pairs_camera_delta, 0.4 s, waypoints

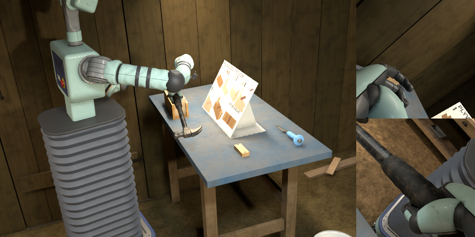R 1 -62 1979, 28 87 40, -85 42 -33, 0, tips 32 55 80, 17 29 63, -2 28 58. L -179 -223 2198, 98 -14 -11, -5 32 -95, 34, tips 13 -7 92, 13 -71 93, 5 -36 62. Base. Camera 973, -8 -90 -42

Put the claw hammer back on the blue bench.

R: position x=+2 y=-2 z=-1 rotation rx=-1.5 ry=+0.1 rz=-0.3 thumb thumb_x=-3 thumb_y=+8 thumb_z=-5 index index_x=+0 index_y=-1 index_z=-10 middle middle_x=-1 middle_y=+2 middle_z=-7 | L: position x=+2 y=+0 z=+0 rotation rx=+0.0 ry=+0.0 rz=-0.1 grip=+1 thumb thumb_x=+0 thumb_y=+0 thumb_z=-1 index index_x=+0 index_y=+1 index_z=-1 middle middle_x=+0 middle_y=+0 middle_z=+0 | base forward=+40 left=-39 turn_left=+9.2
